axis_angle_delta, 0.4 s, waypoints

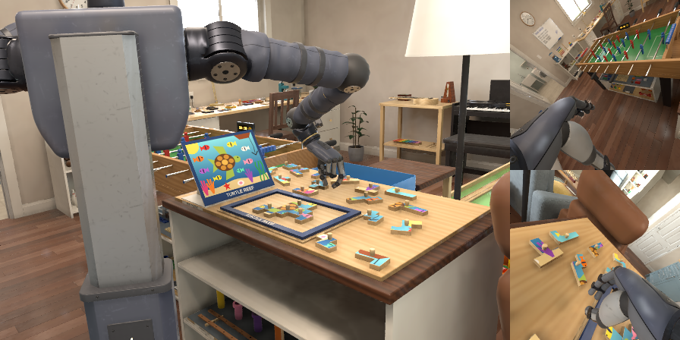R 349 -555 77, -1 1 -100, -71 -70 0, 18, tips 15 30 125, 24 63 125, 6 63 126, -10 40 66, -22 39 59. L 540 218 387, 0 0 -100, -100 0 0, 96, tips 15 12 123, 21 -106 124, 4 -106 125, -13 -107 122, -28 -104 102. Base. Camera -908 -139 473, 96 -14 -25, -16 -99 -5

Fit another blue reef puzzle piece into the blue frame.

right position: 5.9 -14.2 -0.3; rotation: -0.08 -0.14 0.99 6.6; gripper: 1.9; thumb: 0.0 -0.1 0.0; index: 0.0 0.0 0.0; middle: 0.0 0.0 0.0; ring: 0.0 0.0 0.0; little: 0.0 0.0 0.0
left position: 0.0 0.0 0.0
